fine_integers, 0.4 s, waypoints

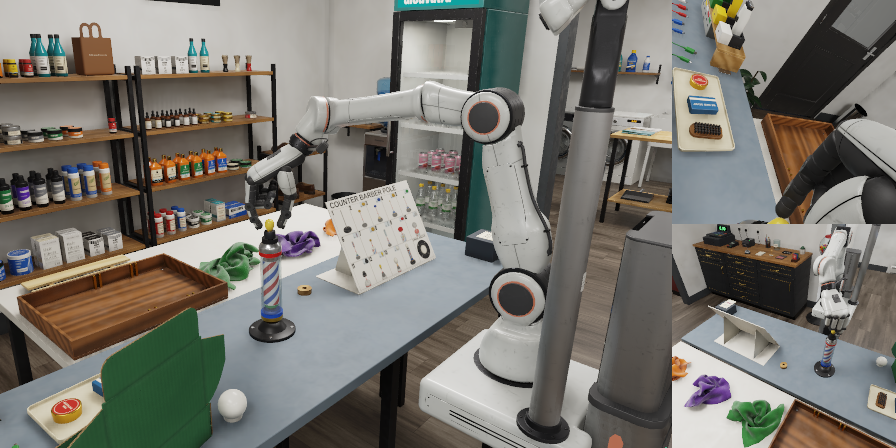R 648 167 306, 1 -1 -100, 65 76 0, 17, tips 21 40 176, 21 94 178, 9 61 105, -14 57 94, -30 55 84. Base. Camera -293 992 714, 63 -71 -32, -75 -66 1
64794,16727,30586,10807,29322,-62,1664,2133,3977,17642,2125,9403,17822,925,6141,10461,-1441,5723,9364,-3017,5499,8414,0,0,0

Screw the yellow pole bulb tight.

64833,16771,30605,1376,31338,15,1607,2130,4007,17637,2110,9278,17807,916,6106,10438,-1445,5718,9365,-2958,5509,8427,0,-38,0
